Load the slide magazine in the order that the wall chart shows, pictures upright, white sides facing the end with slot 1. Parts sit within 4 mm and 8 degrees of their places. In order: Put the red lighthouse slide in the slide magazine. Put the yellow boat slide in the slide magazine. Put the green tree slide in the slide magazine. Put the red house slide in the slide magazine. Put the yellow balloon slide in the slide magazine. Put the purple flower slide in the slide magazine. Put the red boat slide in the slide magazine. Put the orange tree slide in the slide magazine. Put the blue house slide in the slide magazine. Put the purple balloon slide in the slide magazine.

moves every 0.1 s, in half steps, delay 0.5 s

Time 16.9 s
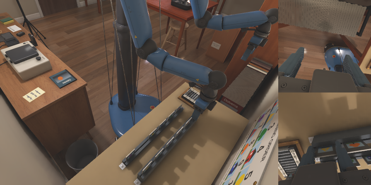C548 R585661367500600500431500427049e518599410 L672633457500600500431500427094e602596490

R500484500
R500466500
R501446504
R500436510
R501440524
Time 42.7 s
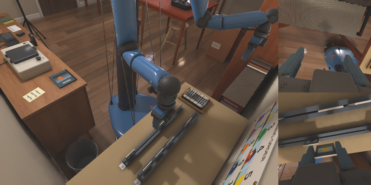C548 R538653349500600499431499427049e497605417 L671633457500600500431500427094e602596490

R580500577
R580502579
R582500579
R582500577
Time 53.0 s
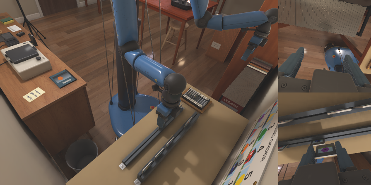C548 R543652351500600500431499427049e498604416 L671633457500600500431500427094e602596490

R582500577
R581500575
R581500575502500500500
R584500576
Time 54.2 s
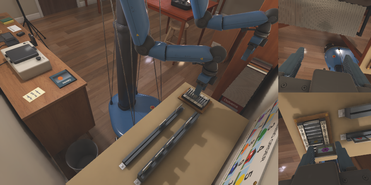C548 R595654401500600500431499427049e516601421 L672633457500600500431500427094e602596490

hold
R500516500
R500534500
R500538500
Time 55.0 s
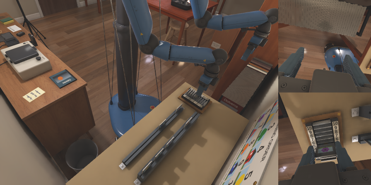C548 R599661405500600500431500427049e521600422 L671633457500600500431500427094e602596490

R500518500
R500512500
R500506500500500500513
hold
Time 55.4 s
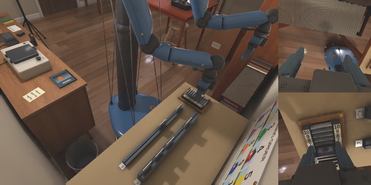C548 R599669405500600500431500427049e522600422 L672633457500600500431500427094e602596490

R500500500
hold
hold
hold
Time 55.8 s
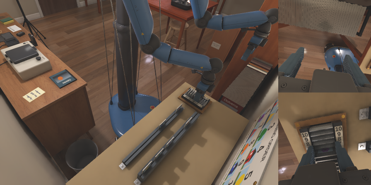C548 R599672405500600500432500427049e522600422 L672633457500600500431500427094e602596490

hold
hold
R500482500
R498464500
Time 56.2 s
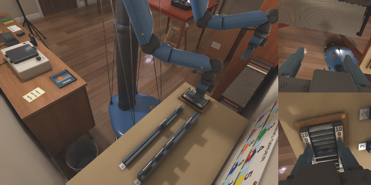C548 R599672405500600500432500427062e522599422 L672633457500600500431500427094e602596490

R491456496
R481456488
R459466470
R437476454
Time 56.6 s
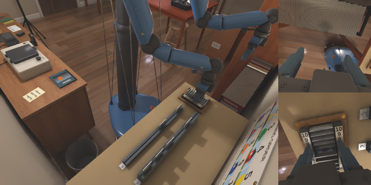C548 R599672405500600500432500427062e522599422 L672633457500600500431500427094e602596490

R421488443
R413498437
R415504438
R423506445
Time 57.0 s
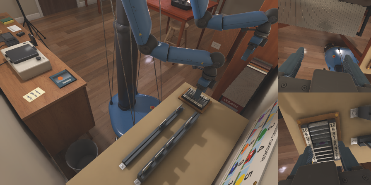C548 R596663403500600500432500427062e519601422 L672633457500600500431500427094e602596490

R442508459
R466512474
R485508489
hold
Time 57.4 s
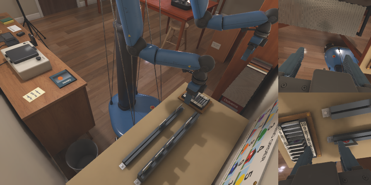C548 R579661390500600501431501427062e507604422 L671633457500600500431500427094e602596490

R500500500
hold
R500502500
R502512502
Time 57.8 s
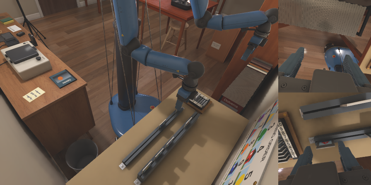C548 R568663382500600501431500427062e500605423 L671633457500600500431500427094e602596490

R504524501
R502528502
R500526500
R500520500
R500510500
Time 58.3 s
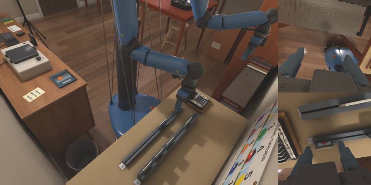C548 R568663382500600500431500427062e500605423 L671633457500600500431500427094e602596490

R500504500
hold
hold
R500500500500500500485
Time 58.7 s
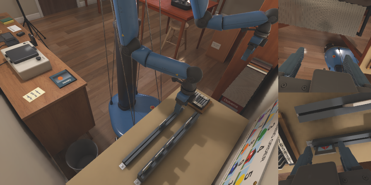C548 R569670382500600500431500427062e500605423 L672633457500600500431500427094e602596490

hold
hold
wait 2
R500498500500500500496
hold
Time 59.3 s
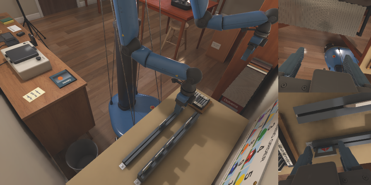C548 R569670382500600500431500427062e500605423 L672633457500600500431500427094e602596490

hold
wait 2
R498486500
R500468502
R503452504
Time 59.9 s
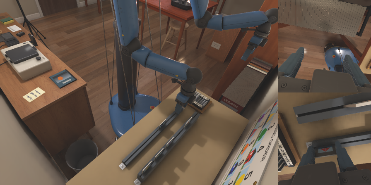C548 R569670382500600500431500427049e500605423 L672633457500600500431500427094e602596490

R510442508
R524446515
R540458524
R556476535
R571488544500500500500
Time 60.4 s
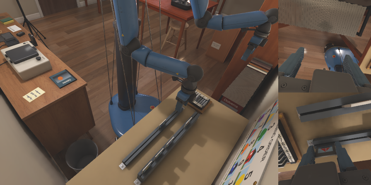C548 R569665382500600500431500427049e500605423 L672633457500600500431500427094e602596490

R580496551
R583500552
R576506549
R566512543
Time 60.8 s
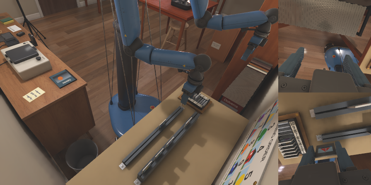C548 R575655386500600500431500427049e503604422 L671633457500600500431500427094e602596490

R545518529
R524518515
R509512504
hold
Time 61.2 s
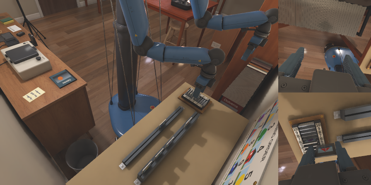C548 R595655399499600500431499427049e518601421 L672633457500600500431500427094e602596490

R498500500
hold
R500502500
R500516500
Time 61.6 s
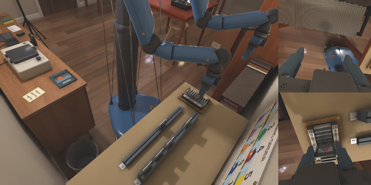C548 R601658403500600500431500427049e523599421 L672633457500600500431500427094e602596490

R500532500
R500536500
R500532500
R500530500
